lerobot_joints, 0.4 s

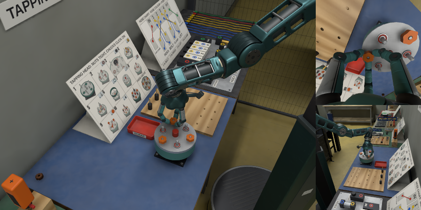R joints -90 47 36 -30 -110 -51, 135 483 97, 0 0 -100, -72 69 0, 24, tips 0 -21 152, 17 10 152, -18 11 152. Torso joints 828. Base. Camera -535 771 846, 70 -23 -68, -32 -95 -1
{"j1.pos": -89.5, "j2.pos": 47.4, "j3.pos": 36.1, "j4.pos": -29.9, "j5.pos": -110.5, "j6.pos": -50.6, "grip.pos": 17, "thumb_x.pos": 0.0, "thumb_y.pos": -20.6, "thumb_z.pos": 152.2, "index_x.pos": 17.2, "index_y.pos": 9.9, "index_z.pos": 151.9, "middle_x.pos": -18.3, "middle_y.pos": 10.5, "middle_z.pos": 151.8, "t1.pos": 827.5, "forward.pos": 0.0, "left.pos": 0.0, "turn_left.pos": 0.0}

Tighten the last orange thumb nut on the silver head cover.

{"j1.pos": -91.7, "j2.pos": 34.6, "j3.pos": 61.1, "j4.pos": -40.0, "j5.pos": -97.4, "j6.pos": -89.8, "grip.pos": 20, "thumb_x.pos": 0.0, "thumb_y.pos": -23.9, "thumb_z.pos": 151.9, "index_x.pos": 19.6, "index_y.pos": 11.5, "index_z.pos": 151.8, "middle_x.pos": -20.7, "middle_y.pos": 12.1, "middle_z.pos": 151.7, "t1.pos": 827.6, "forward.pos": 0.1, "left.pos": 0.0, "turn_left.pos": 0.0}
